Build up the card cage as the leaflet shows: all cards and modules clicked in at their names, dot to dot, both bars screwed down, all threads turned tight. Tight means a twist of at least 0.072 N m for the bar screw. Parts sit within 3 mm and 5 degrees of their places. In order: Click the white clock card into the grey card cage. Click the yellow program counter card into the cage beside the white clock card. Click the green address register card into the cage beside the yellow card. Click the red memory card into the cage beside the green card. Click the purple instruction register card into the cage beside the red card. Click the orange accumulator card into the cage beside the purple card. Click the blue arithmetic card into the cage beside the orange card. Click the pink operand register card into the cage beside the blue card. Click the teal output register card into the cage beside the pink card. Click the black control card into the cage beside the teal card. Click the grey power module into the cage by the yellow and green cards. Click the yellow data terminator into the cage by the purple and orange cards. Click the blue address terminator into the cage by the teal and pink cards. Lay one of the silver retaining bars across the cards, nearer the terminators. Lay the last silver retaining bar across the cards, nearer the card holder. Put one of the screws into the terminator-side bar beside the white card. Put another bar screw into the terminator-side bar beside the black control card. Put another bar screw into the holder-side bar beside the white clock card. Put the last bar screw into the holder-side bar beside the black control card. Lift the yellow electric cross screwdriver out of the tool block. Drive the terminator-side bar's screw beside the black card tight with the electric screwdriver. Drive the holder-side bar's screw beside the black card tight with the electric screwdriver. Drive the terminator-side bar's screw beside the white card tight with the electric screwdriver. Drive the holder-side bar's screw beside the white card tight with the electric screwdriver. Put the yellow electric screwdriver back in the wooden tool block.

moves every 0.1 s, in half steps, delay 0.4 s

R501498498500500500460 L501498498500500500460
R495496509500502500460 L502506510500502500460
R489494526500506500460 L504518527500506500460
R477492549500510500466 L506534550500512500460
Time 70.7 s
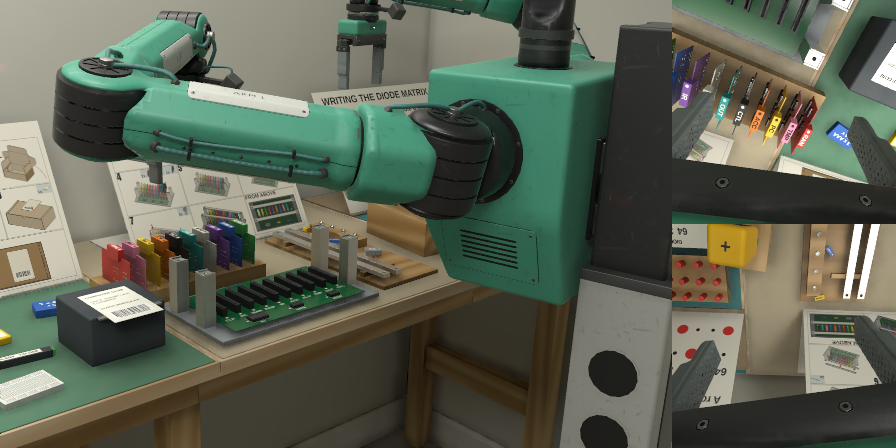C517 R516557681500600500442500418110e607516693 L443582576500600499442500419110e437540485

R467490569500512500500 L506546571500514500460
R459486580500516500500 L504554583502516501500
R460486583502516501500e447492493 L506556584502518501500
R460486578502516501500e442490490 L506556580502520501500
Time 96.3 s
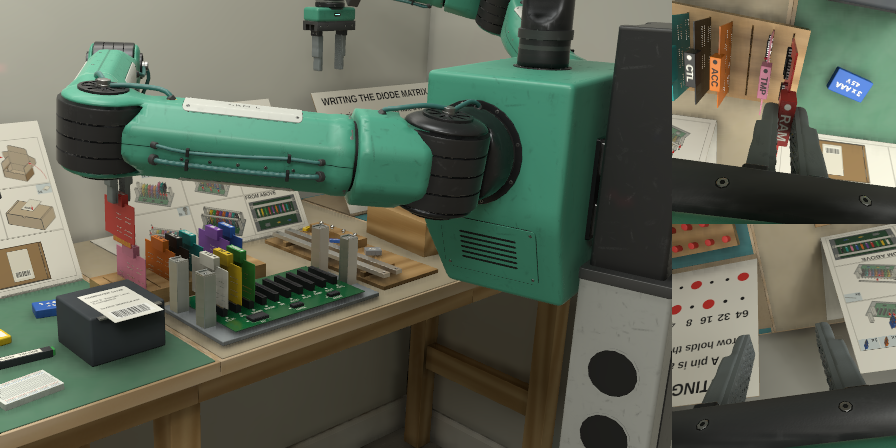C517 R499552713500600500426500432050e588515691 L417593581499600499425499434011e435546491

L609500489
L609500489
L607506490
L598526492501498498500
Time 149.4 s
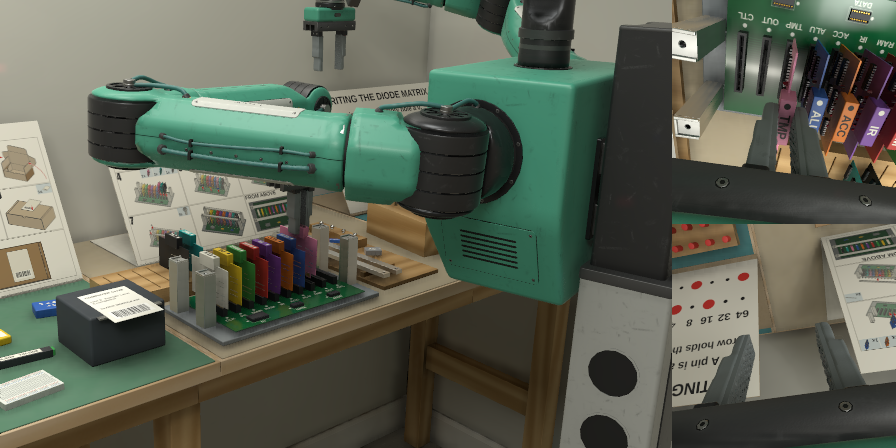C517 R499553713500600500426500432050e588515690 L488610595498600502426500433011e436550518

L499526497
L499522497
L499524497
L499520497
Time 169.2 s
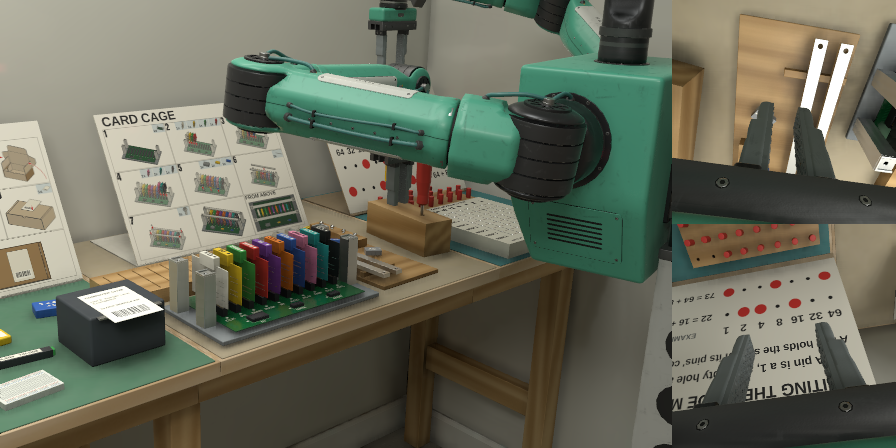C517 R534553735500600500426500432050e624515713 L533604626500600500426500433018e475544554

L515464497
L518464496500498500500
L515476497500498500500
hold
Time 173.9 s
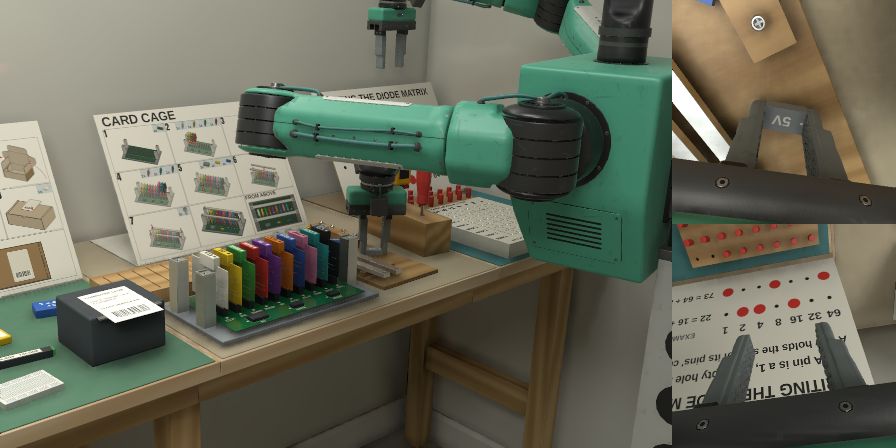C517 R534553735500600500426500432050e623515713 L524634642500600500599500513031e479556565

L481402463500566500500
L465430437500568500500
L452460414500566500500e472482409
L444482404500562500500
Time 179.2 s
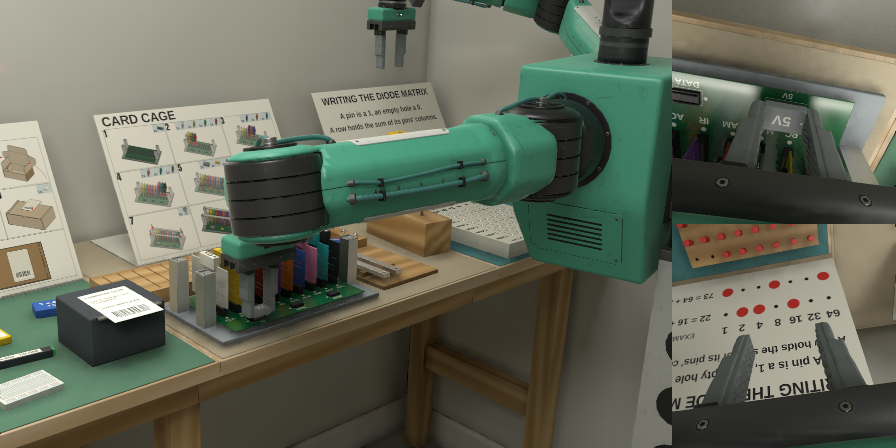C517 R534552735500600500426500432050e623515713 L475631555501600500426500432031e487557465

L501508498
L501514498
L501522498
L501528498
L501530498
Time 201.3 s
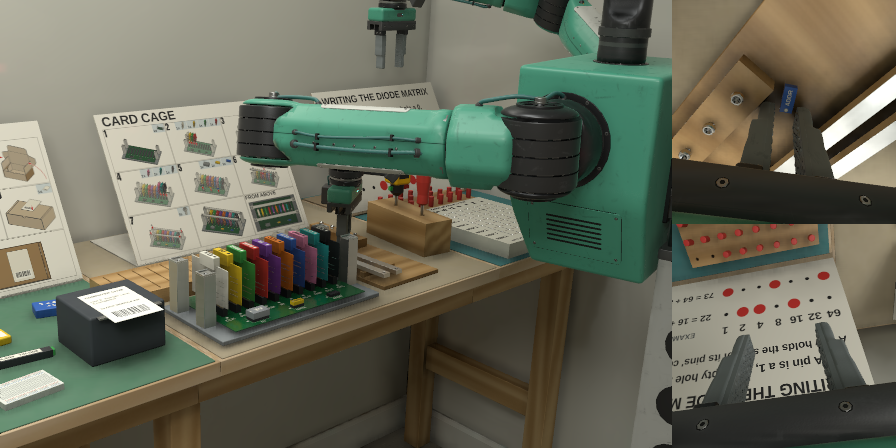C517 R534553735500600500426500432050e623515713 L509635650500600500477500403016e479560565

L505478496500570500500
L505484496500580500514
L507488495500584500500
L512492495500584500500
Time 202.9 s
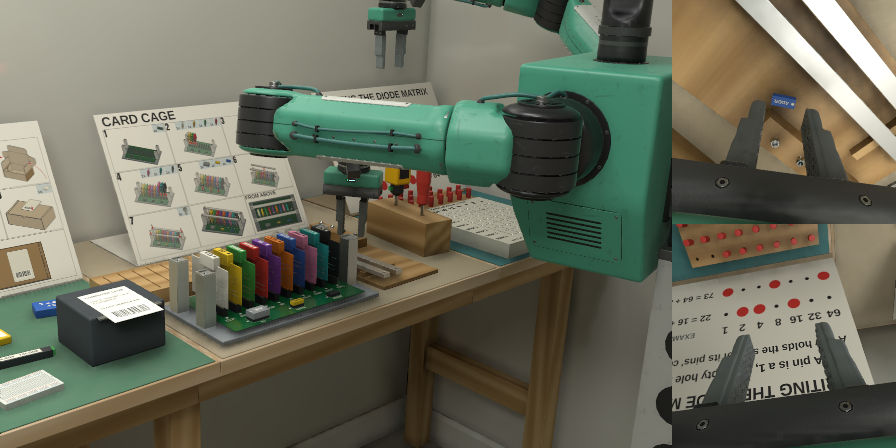C517 R534553735500600500426500432050e623514713 L513628649500600500403500522030e479556565

L500530496500504500500
L501528498
L501518498
hold
hold
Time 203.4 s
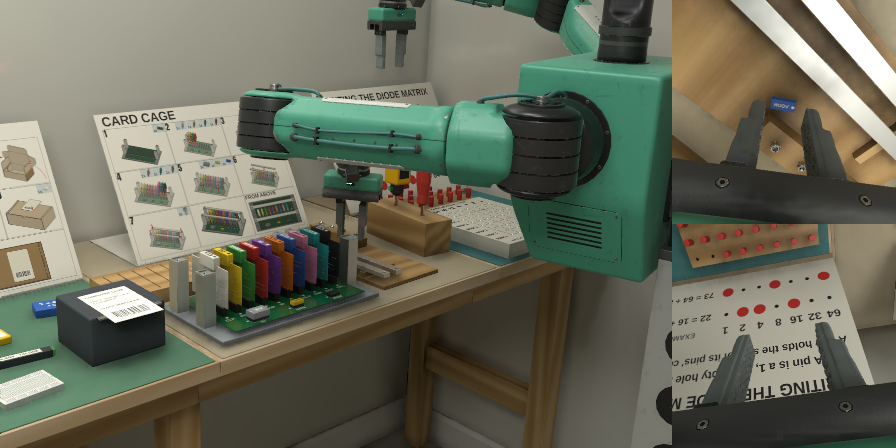C517 R534553735500600500426500432050e623514713 L513631649500600500403500524030e479558565

L500498496502500501470
hold
hold
L501498498
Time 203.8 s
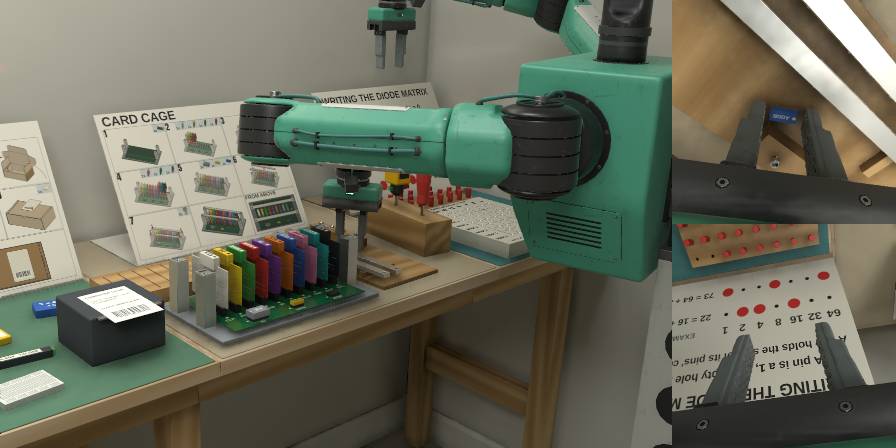C517 R534553735500600500426500432050e623514713 L513635649500600500403500525030e479559565

L501494498
L501476498500498500500
L501452498500492500500
L500424496500482500500
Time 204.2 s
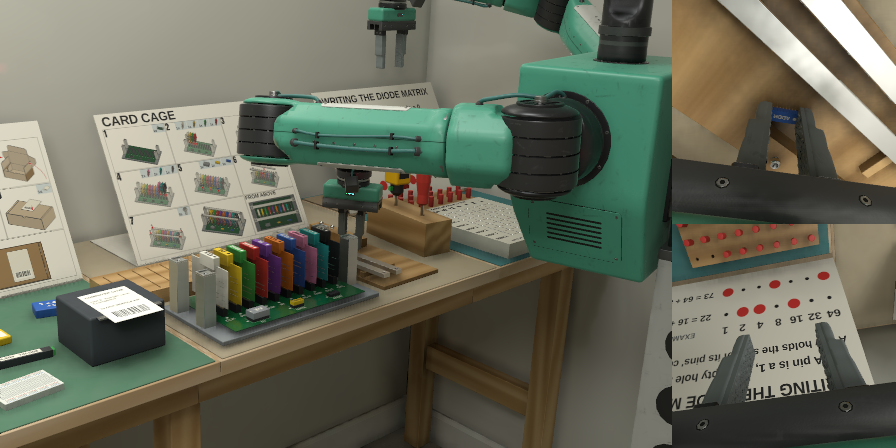C517 R534553735500600500426500432050e623514713 L513635649500600500403500525020e479559565

L500404491500474500500
L498400474498466499500
L495410453499462497500
L489438425501462498500
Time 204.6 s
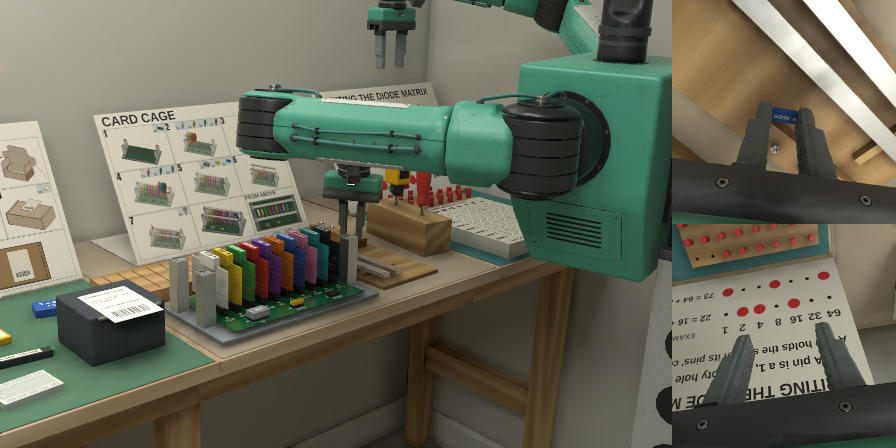C517 R534553735500600500426500432050e623514713 L513628649500600500402500521020e479557565

L485466402500464500500e472474414
L485488393498466499500
L485496393498468499500
L485500393498470499500
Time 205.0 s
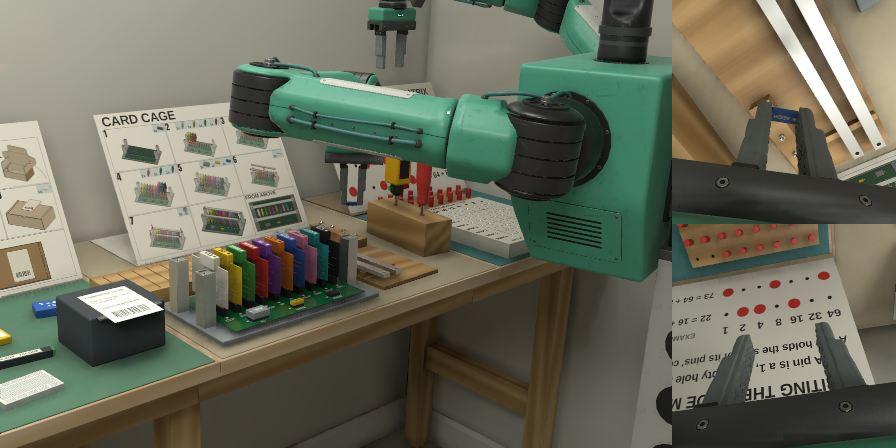C517 R534553735500600500426500432050e623514713 L512609643500600500400500496020e477547559

L485502393498470499500
L484502391500470500500
L484502391500470500500e499498389
L484504391498468499500
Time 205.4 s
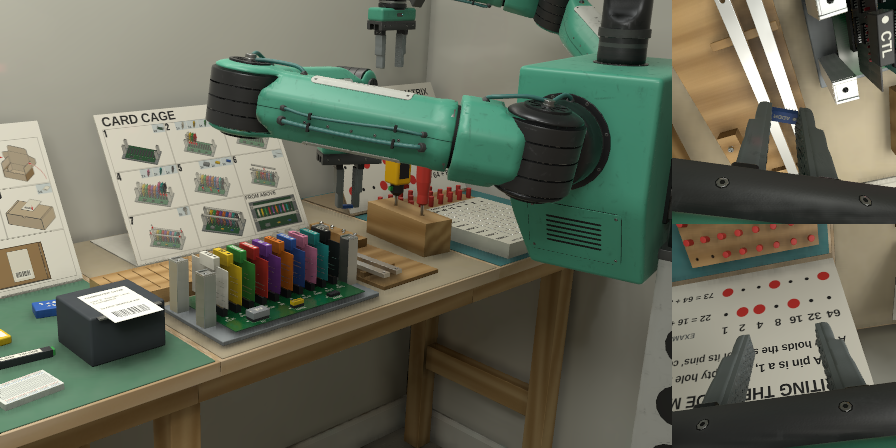C517 R534552735500600500426500432050e623515713 L509606621500600500404500472020e472543539

L485510398498466499500
L488528418498468499500
L491548439500472500500
L496572469500484500500
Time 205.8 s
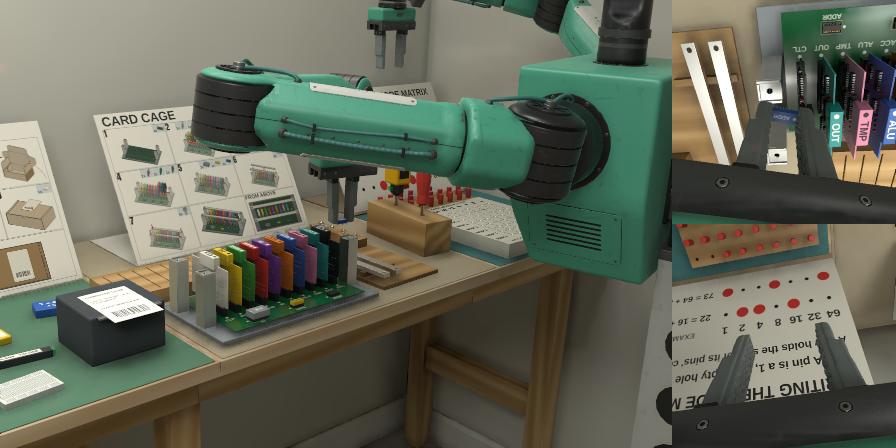C517 R534553735500600500426500432050e623515713 L506606599500600500413500451020e470543516

L499586488
L501576498e497530514
L502554501
L502526501
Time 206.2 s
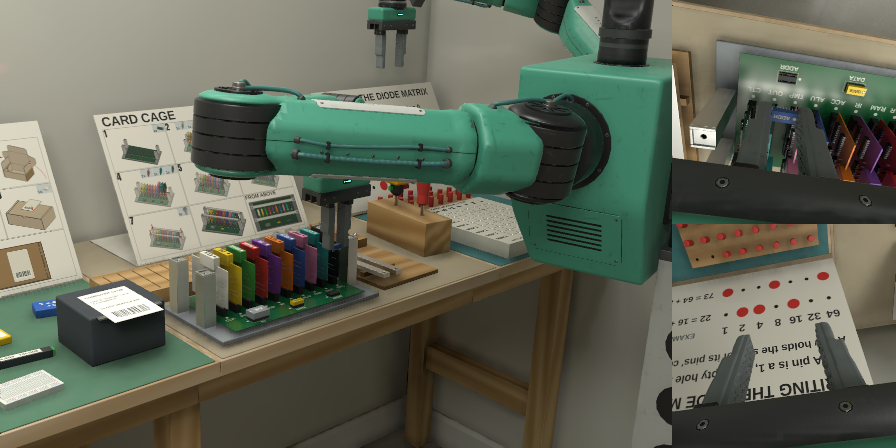C517 R534552735500600500426500432050e623515713 L504614583500600500426500433020e473547497

L503508499
L501498498
hold
hold
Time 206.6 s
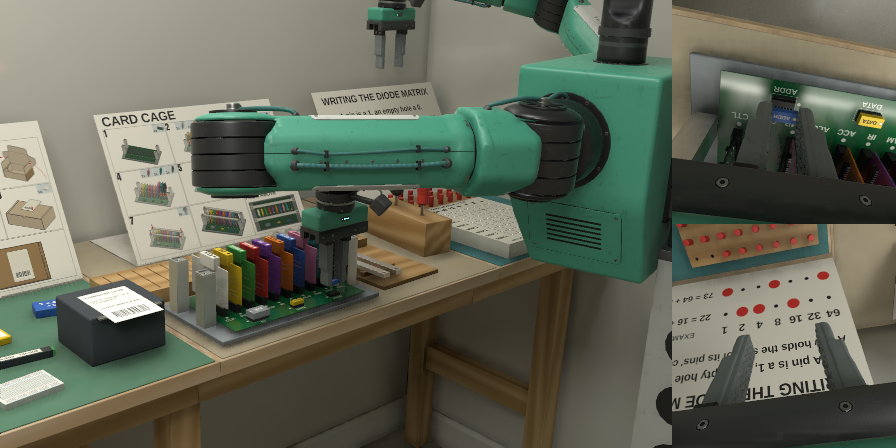C517 R534553735500600500426500432050e623514713 L504628582501600500426500433020e472554497

hold
L503498499
hold
hold
L502500501
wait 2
L505504496
L505508494497500501500
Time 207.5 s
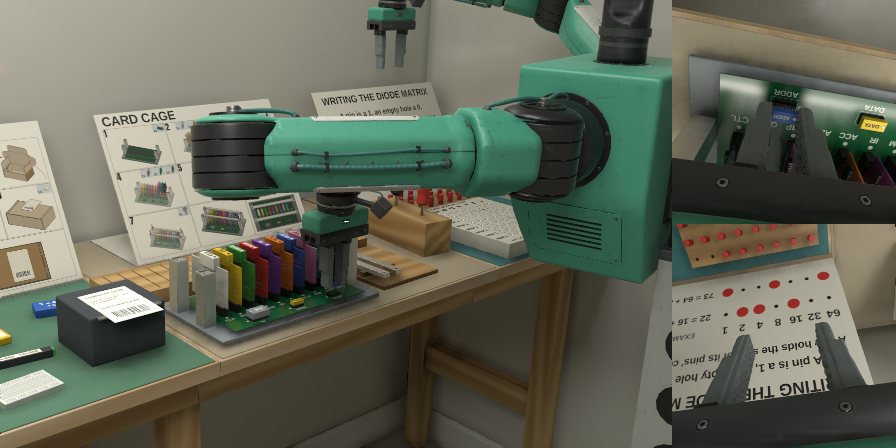C517 R534553735500600500426500432050e623515713 L504629582500600500426500433020e472555497

L505510494
L502510496500500500500
L501506498
hold
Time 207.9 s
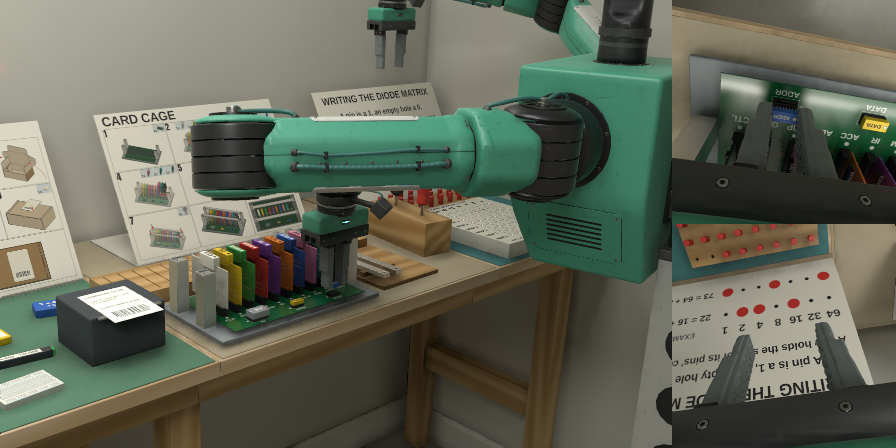C517 R534553735500600500426500432050e623515713 L505629583500600500426500433020e472555498

hold
L500504500
L498502504
L495502504
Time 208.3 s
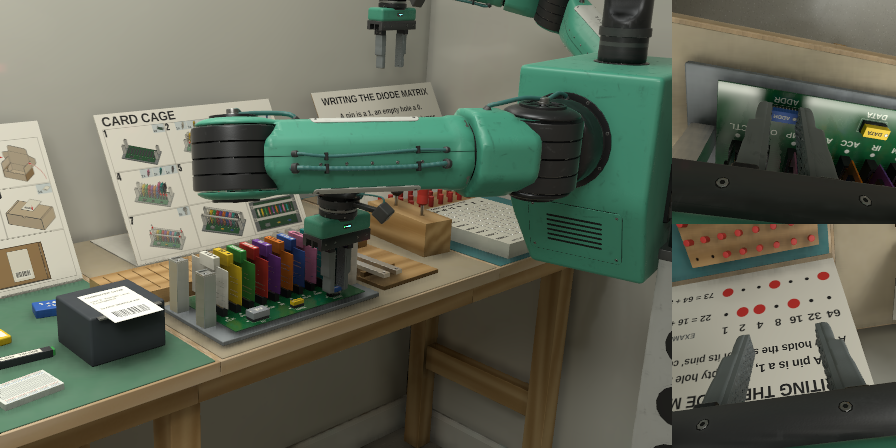C517 R534552735500600500426500432050e623515713 L505631582500600499426500433020e472556498

L495502504
L499504502
L501504498
hold
hold
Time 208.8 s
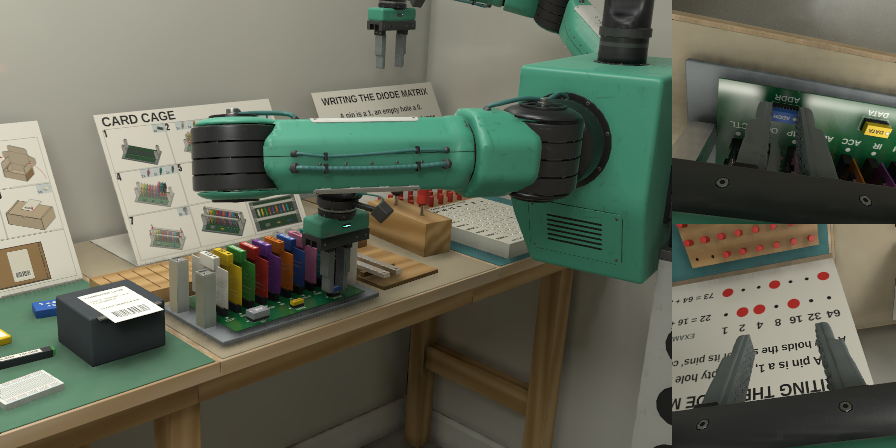C517 R534553735500600500426500432050e623515713 L505631582500600499426499433020e472556499

L503508499
L503516499
L503522499
L503528499
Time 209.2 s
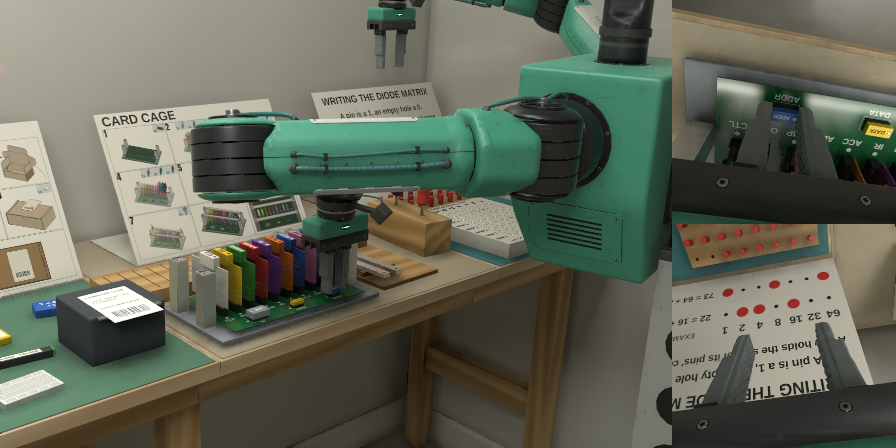C517 R534552735500600500426500432050e623515713 L504631583500600499426500433020e472556498

L503528499
L503526499
L503512499
L503500499
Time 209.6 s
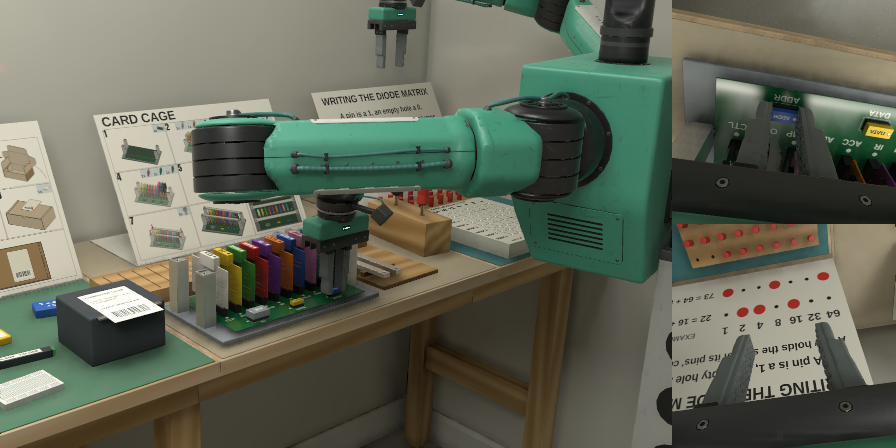C517 R534552735500600500426500432050e623514713 L504632582499600499426499433020e472556499

L503496499
hold
hold
hold
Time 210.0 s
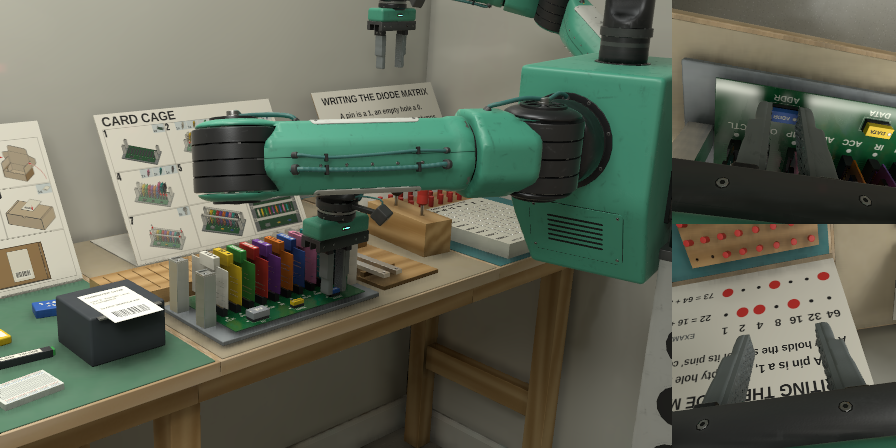C517 R534553735500600500426500432050e623515713 L504632582500600499426499433020e472556499

L503498499
hold
hold
hold
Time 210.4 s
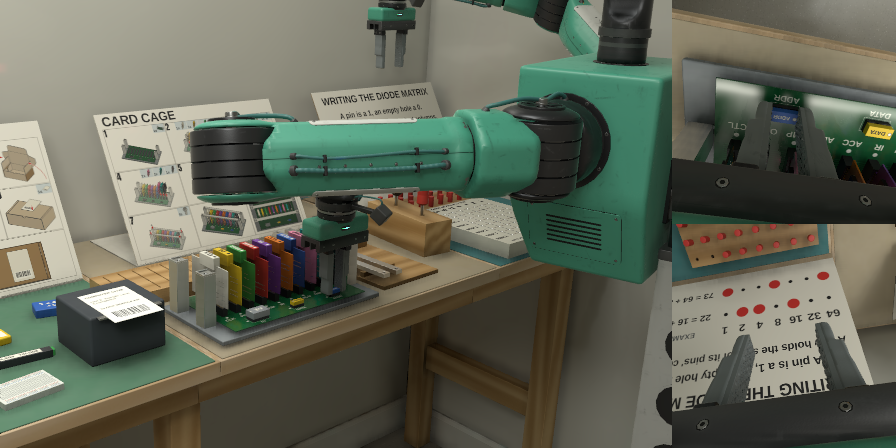C517 R534552735500600500426500432050e623515713 L504632582500600499426499433020e472556498

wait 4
L501498498500500500510
L503498499500500500507
hold
L503484499
L501460498
L503430499
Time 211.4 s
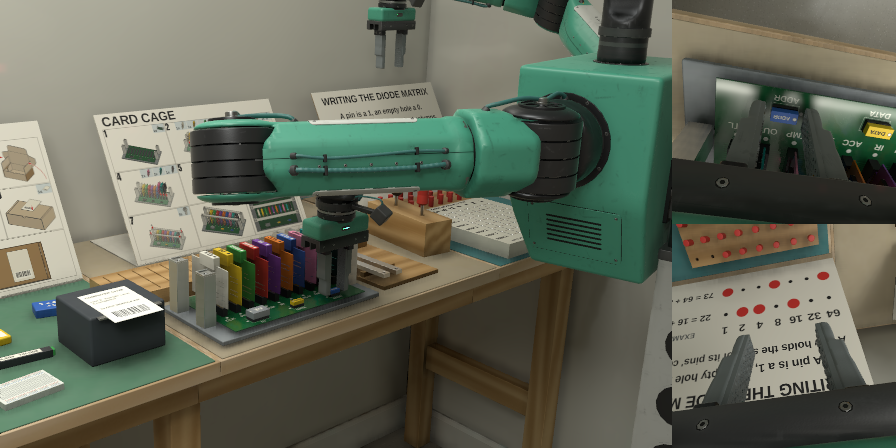C517 R534552735500600500426500432050e623515713 L504632582500600499426499433030e472556498

L505404503
L516400517500498500500
L534410540500498500495e492452554
L551438562e489456591
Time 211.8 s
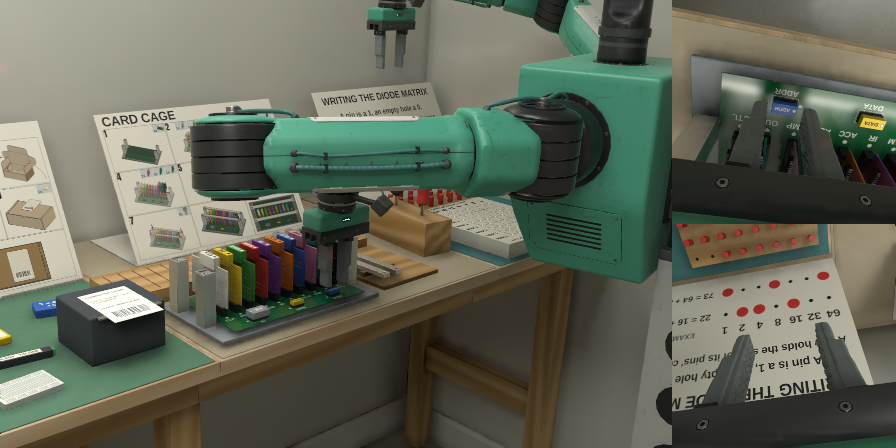C517 R534553735500600500426500432050e623515713 L505626582500600499426500433027e472555498

L564466578e491468614
L568500582
L565524579
L553552563503498499500
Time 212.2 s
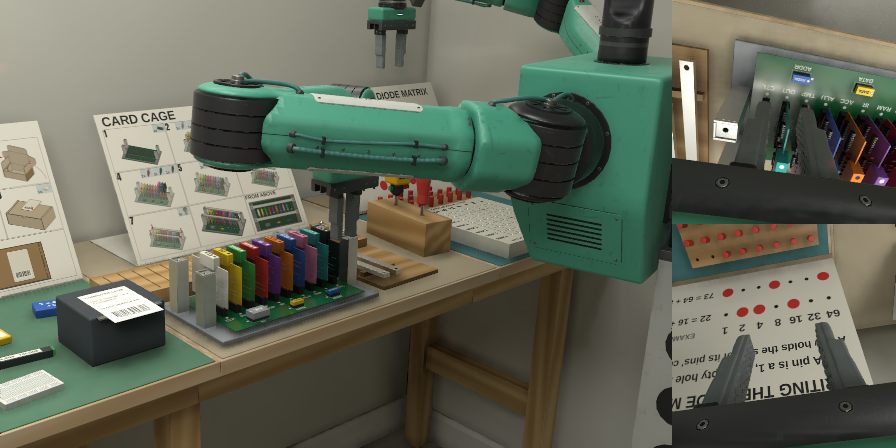C517 R534552735500600500426500432050e623514713 L509607588500600500427500432022e472546502

L534580540
L518586518
L504570505
L501540498e500518504
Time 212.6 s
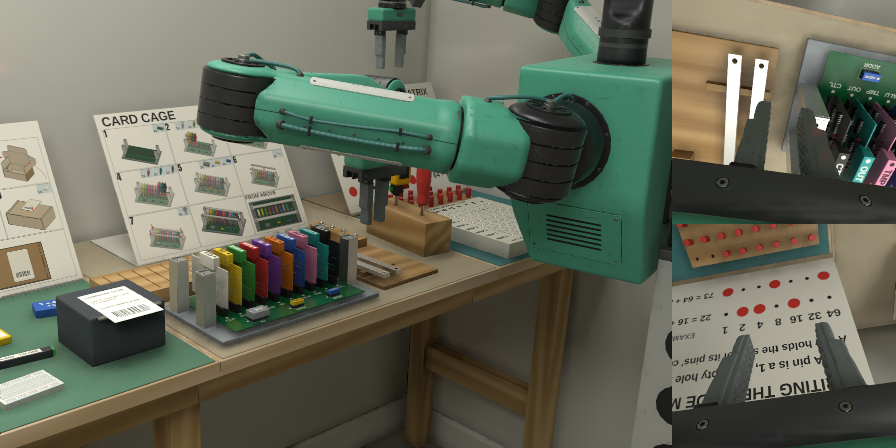C517 R534553735500600500426500432050e623515713 L522608606500600499427499432022e470542527

L500516496e500502500
Le499502497
hold
hold
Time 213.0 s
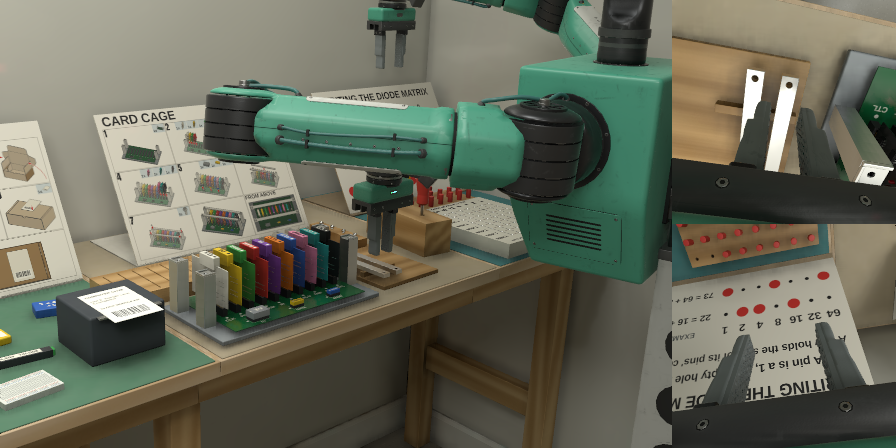C517 R534553735500600500426500432050e623515713 L525624610500600500427500431022e471552537

L499504497
L498512499
L498520499
L498524499
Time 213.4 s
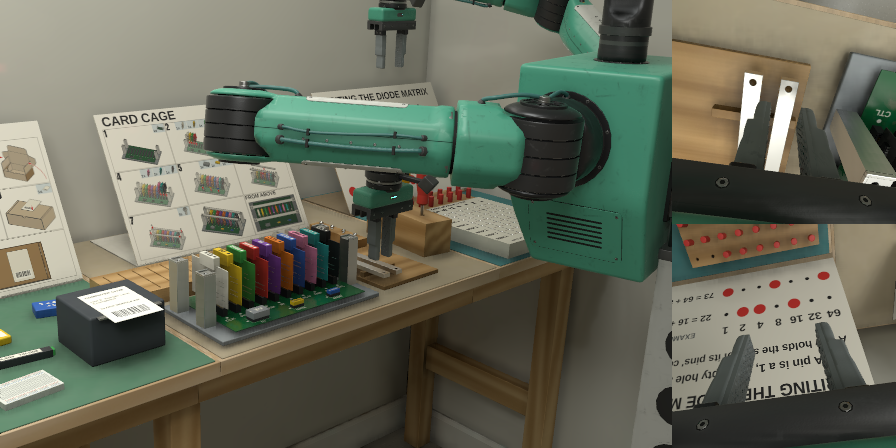C517 R534553735500600500426500432050e623514713 L525625610500600500427500431022e471552537

L499524497
L499522497500502500500
L499514497
L501506498502500501478
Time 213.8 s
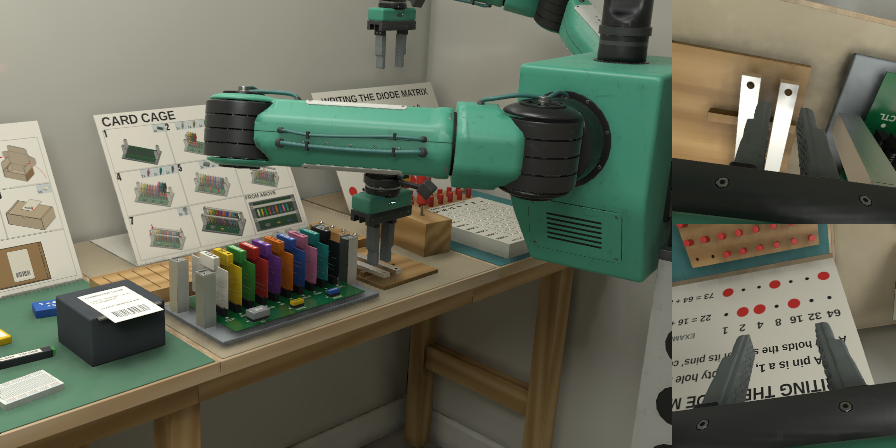C517 R534553735500600500426500432050e623514713 L525629610500600500427500431022e471555537

hold
hold
hold
hold
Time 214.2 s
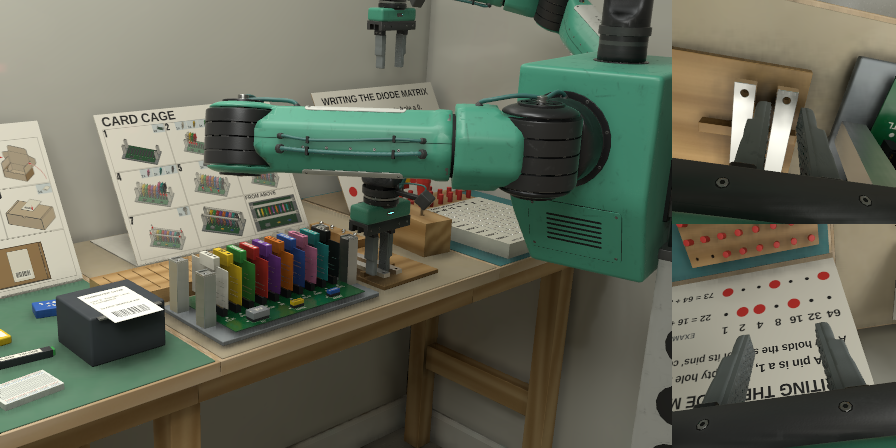C517 R534553735500600500426500432050e623514713 L525633610500600500427500432016e471557537

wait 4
L501484498
L501458498
L501428498
L501408498
L499410497500486500500e501446489
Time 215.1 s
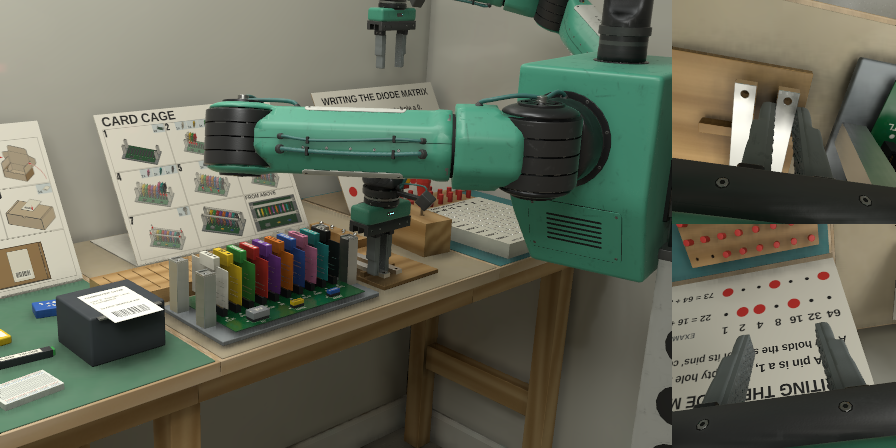C517 R534553735500600500426500432050e623514713 L525632610500600500427500432015e471557537

L496432494500464500500
L488454489500448500500
L479466485500440500500
L475476483500436500500
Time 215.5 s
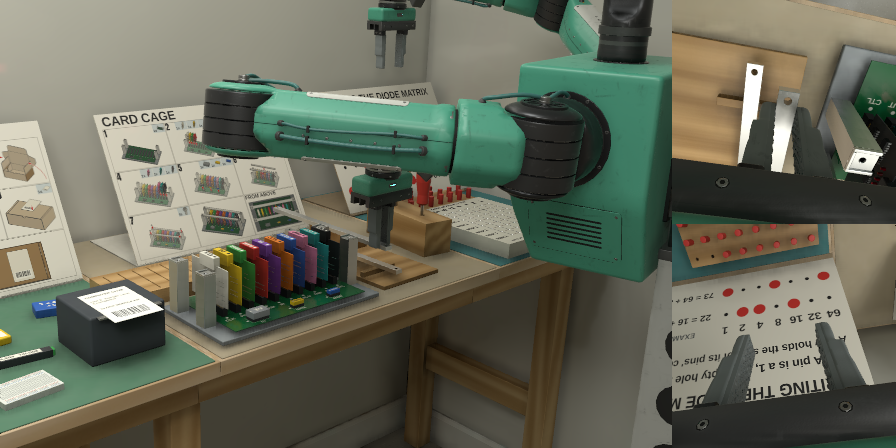C517 R534553735500600500426500432050e623514713 L525617610500600500428500431015e470550536

L475484483502436501500
L473488482501436503500e499488470
L472492481500434500500e500488469
L468494479500434500500
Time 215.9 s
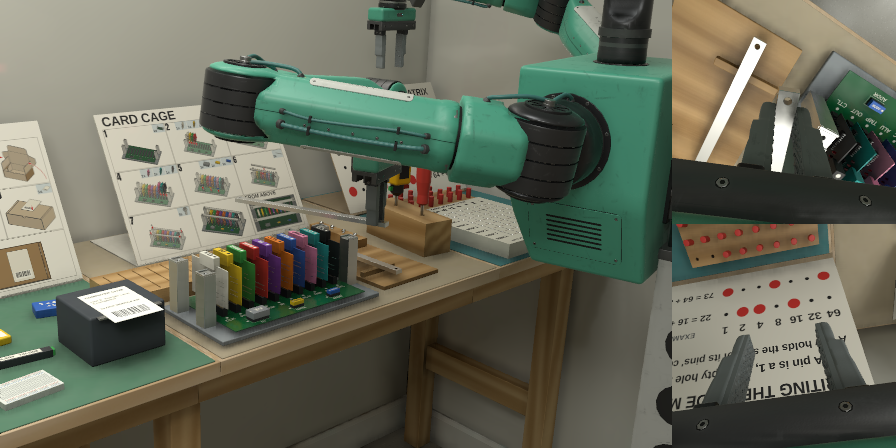C517 R534553735500600500426500432050e623515713 L521608607501600500465500406015e470543530

L464496475502434501500
L462498474501436503500
L464500475499436502500
L472506481499444502500
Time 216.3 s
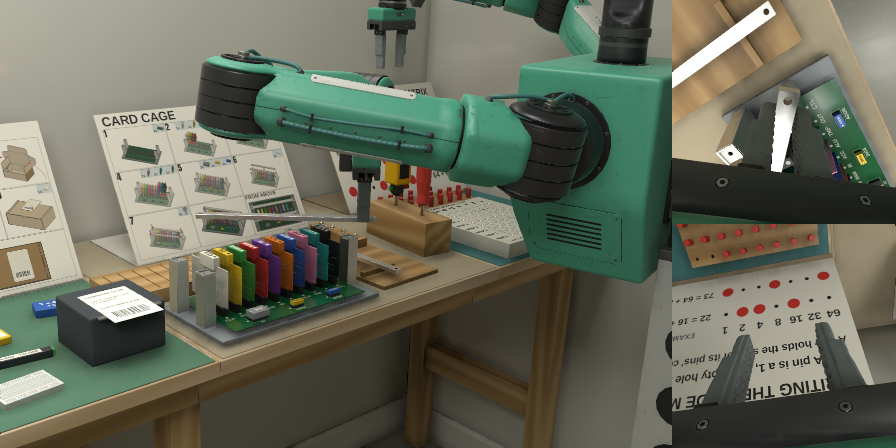C517 R534553735500600500426500432050e623515713 L516606604501600500507500400015e470541525

L483516489499454502500
L494518495499470502500
hold
L501500498500498500500
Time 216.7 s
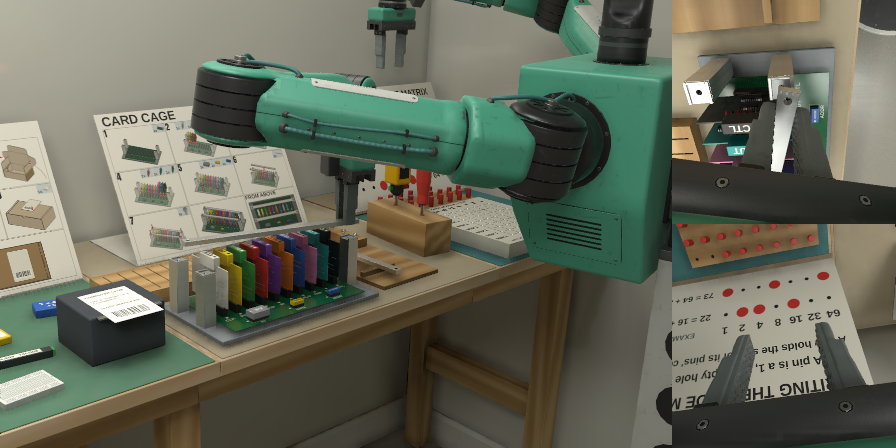C517 R534553735500600500426500432050e623515713 L507607599500600500556500417015e471542514

hold
hold
hold
L501500498499500502500
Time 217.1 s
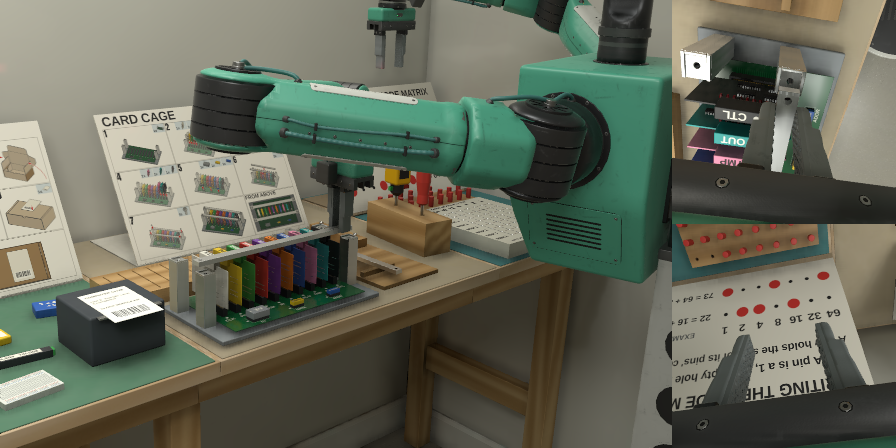C517 R534553735500600500426500432050e623515713 L506609598500600500567500425015e470543513

L504502500
L507504504496500503500
L507506504495500504500
L505506503
L504504502e501494512
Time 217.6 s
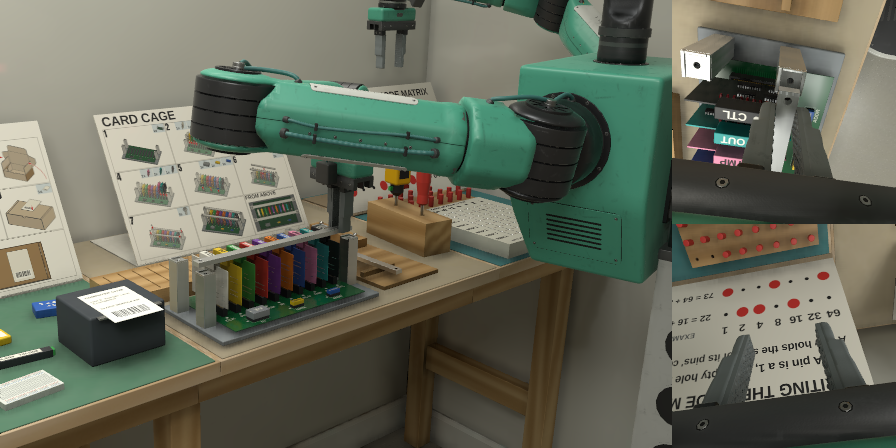C517 R534553735500600500426500432050e623515713 L506609598500600500567500426015e470543513

L499496497e497504496
L498492495e498506495
Le499502497
L501498498
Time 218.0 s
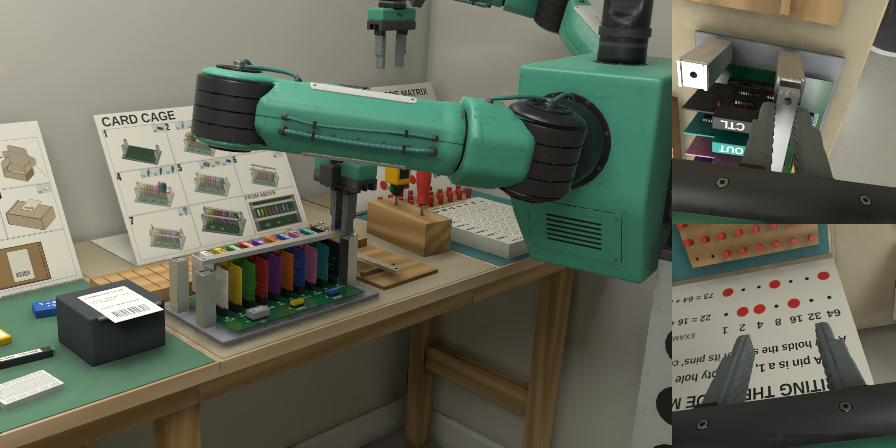C517 R534553735500600500426500432050e623515713 L507611599499600498567499425015e470543517

hold
hold
L505502496
L506504492500500500500
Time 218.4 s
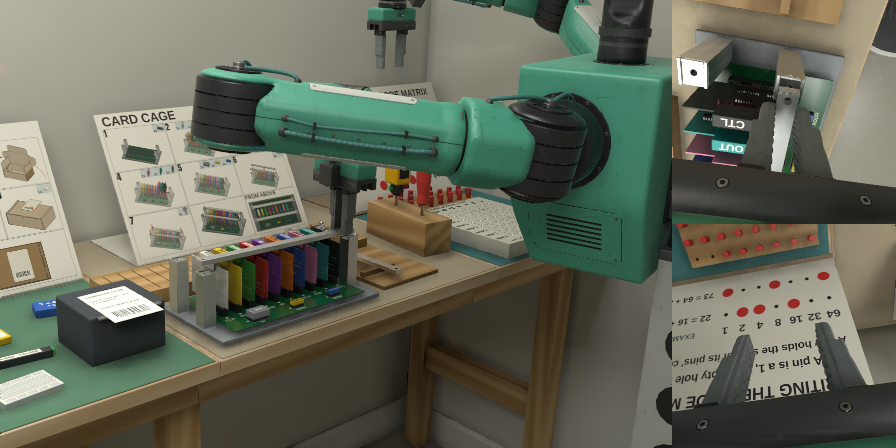C517 R534553735500600500426500432050e623515713 L507610599499600498567499425015e470544516

L506504492
L506500496
L504498505501500498500
L504498509504500497500
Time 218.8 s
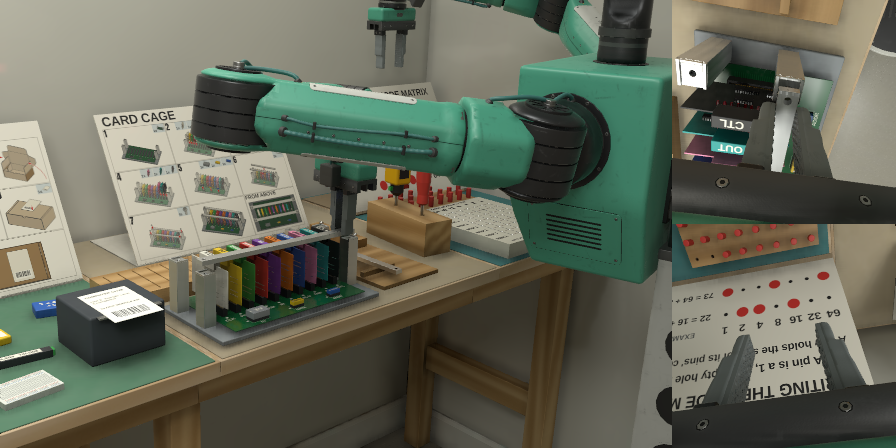C517 R534553735500600500426500432050e623515713 L507611599499600498567499425015e470543516

L503498508504500497500
hold
L501498498501496498500
L502500496501494498500
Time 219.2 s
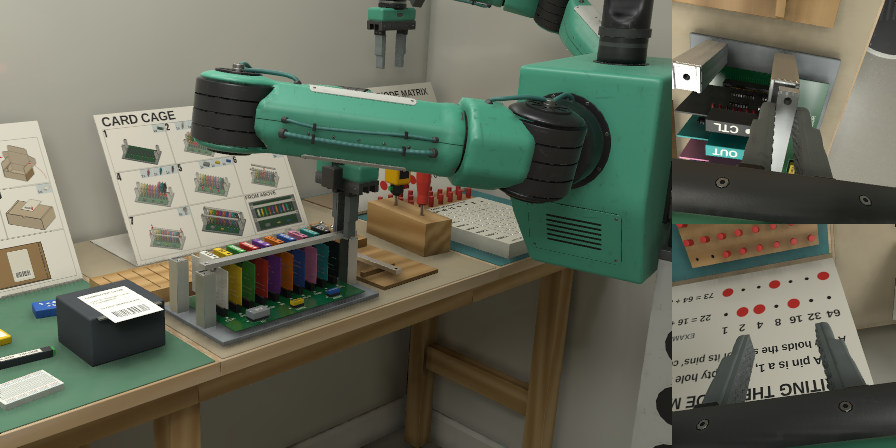C517 R534553735500600500426500432050e623515713 L508611599500600499567499426015e470544516

L500500496500492500500
L500498496499490502500
hold
hold
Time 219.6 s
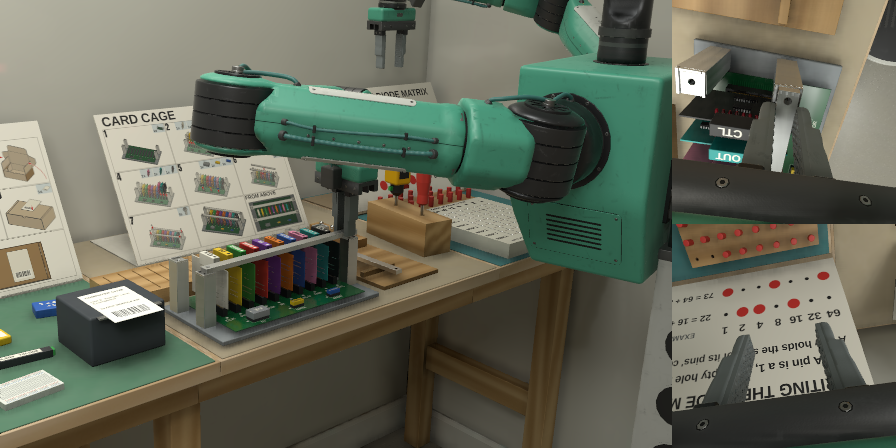C517 R534553735500600500426500432050e623515713 L508612600502600500567499426015e470545515

hold
L500498491498496499500
L499500488498500499500
L498500490500502500500
L497500492
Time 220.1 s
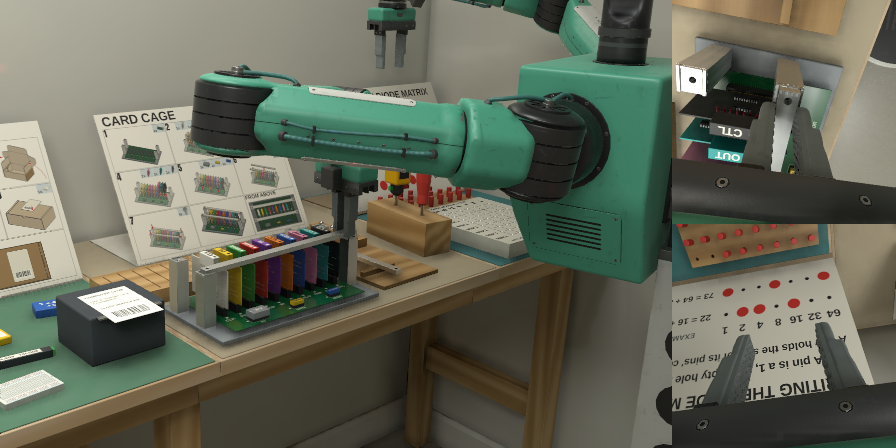C517 R534553735500600500426500432050e623515713 L508611600501600501568500427015e470545515

L498502495
L501498498500500500500
L499496497
L499496497500498500500
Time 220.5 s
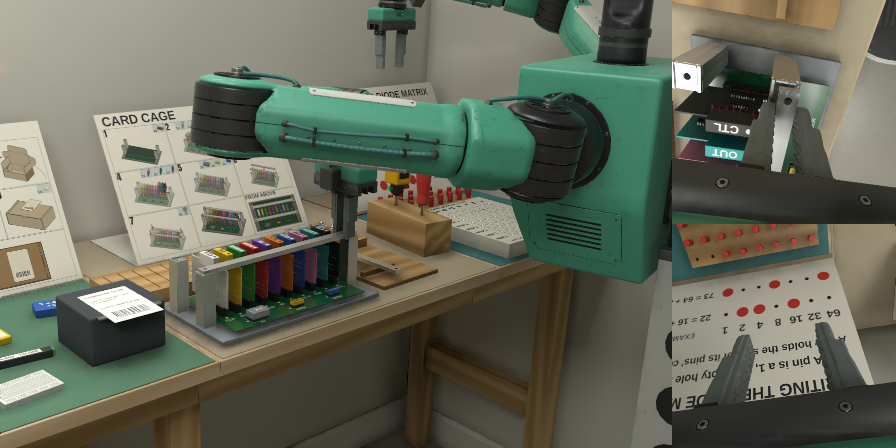C517 R534552735500600500426500432050e623515713 L508612598501600500567499426015e470545514

hold
hold
hold
L496502498
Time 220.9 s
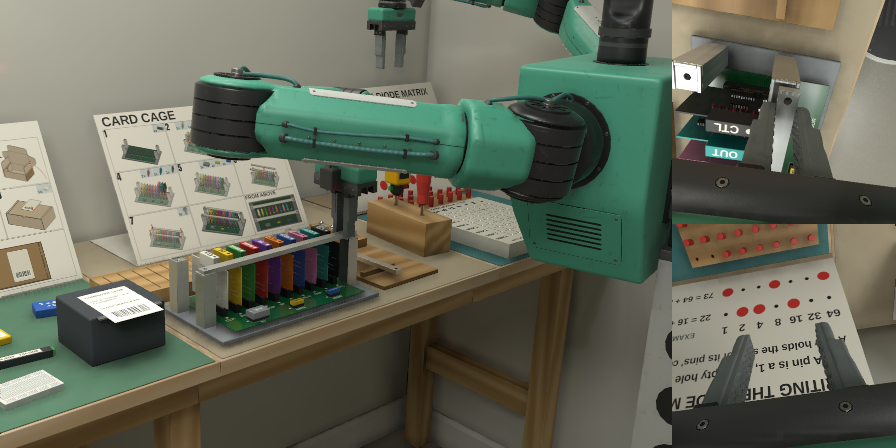C517 R534553735500600500426500432050e623515713 L508612598502600501567499425015e470545514

L493506501499496502500
hold
L496502498
L504500497
L508500497
L510500498
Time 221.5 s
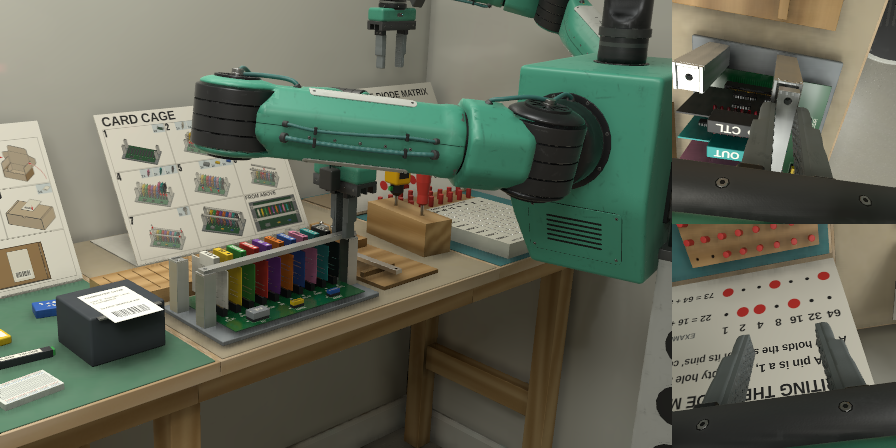C517 R534553735500600500426500432050e623515713 L508612599501600500567499426015e470545514

hold
L504500497499496497500
L503500495
hold
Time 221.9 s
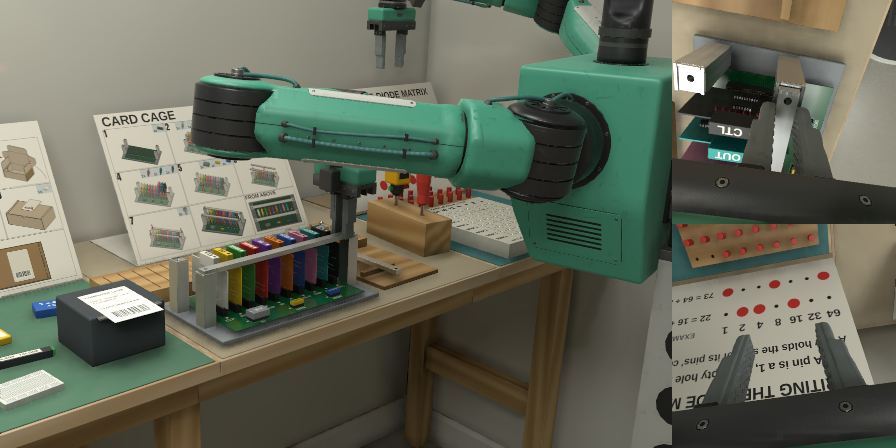C517 R534553735500600500426500432050e623515713 L508612599501600500567500426015e470546515

L503500495500496500500
hold
hold
L502504496
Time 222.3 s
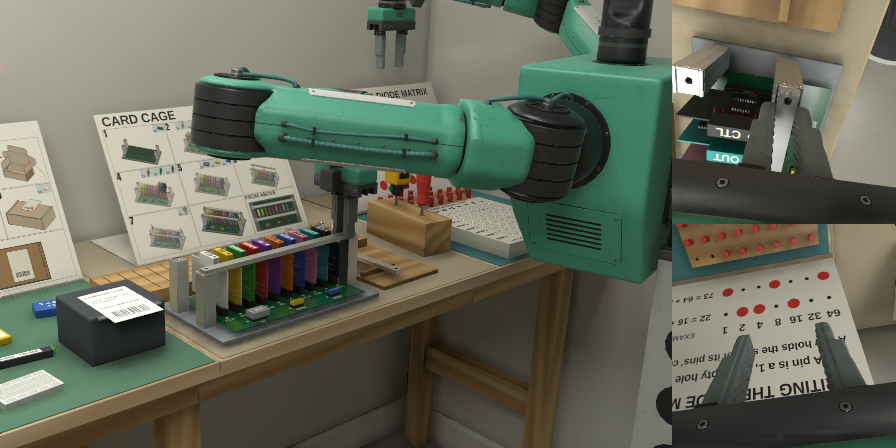C517 R534553735500600500426500432050e623515713 L508612599501600500568499426015e470546515

L502506496
hold
hold
L501506498
hold
